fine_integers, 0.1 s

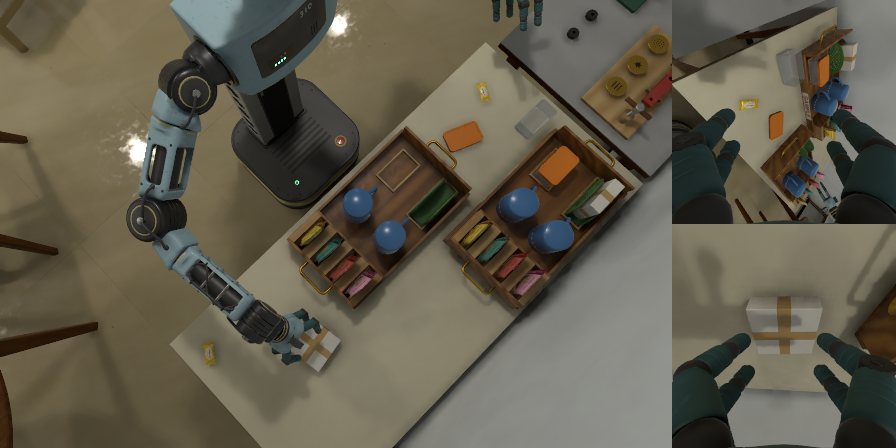R 581 -447 876, 40 6 -92, -15 99 -1, 63, tips 19 -40 131, 19 40 131, -19 40 131, -19 -40 131. L 398 461 994, 63 -32 -71, 67 -25 70, 94, tips 19 55 131, 19 -55 131, -19 -55 131, -19 55 131. Base. Camera 569 -303 2021, -11 10 -99, 70 71 -1
58054,-44733,87649,-2110,27196,366,6319,1898,-3969,13080,1857,3969,13091,-1857,3985,13085,-1857,-3963,13086,39838,46059,99405,20047,13481,4906,9438,1880,5522,13120,1857,-5536,13139,-1857,-5545,13138,-1857,5468,13129,0,0,0

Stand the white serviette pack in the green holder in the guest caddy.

58221,-44657,86585,-2108,27207,369,7907,1898,-5169,13080,1857,5169,13091,-1857,5185,13085,-1857,-5163,13086,39835,46056,99407,20037,13480,4900,9435,1877,5608,13100,1857,-5530,13137,-1857,-5563,13136,-1857,5502,13123,-3,-4,0
